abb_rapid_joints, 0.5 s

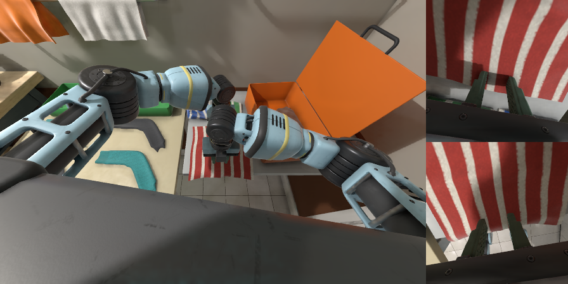R joints 90 10 -81 100 65 -99 76, 409 22 828, 0 -2 -100, 18 -98 2, 34. L joints 110 7 -108 61 93 -71 -115, 586 46 795, 0 0 -100, -18 98 0, 32. Torso joints 415. Base. Head 9 57. Camera 178 11 1308, 53 9 -84, 16 -99 0
T_ROB_R: MoveAbsJ [90.0,9.6,-81.4,99.8,65.2,-98.6,76.1], vmax, fine, tool0;
T_ROB_R: g_MoveTo 33.7;
T_ROB_L: MoveAbsJ [109.5,7.2,-107.7,61.3,93.3,-70.8,-115.2], vmax, fine, tool0;
T_ROB_L: g_MoveTo 32.3;
Set_torso [415.3];
Set_base [0.0,0.0,0.0];
Set_head [9.2,57.2];

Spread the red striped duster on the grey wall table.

T_ROB_R: MoveAbsJ [90.0,9.6,-81.4,99.7,65.2,-98.6,76.1], vmax, fine, tool0;
T_ROB_L: MoveAbsJ [108.7,6.2,-107.2,57.9,93.5,-71.0,-117.6], vmax, fine, tool0;
Set_head [9.1,57.2];
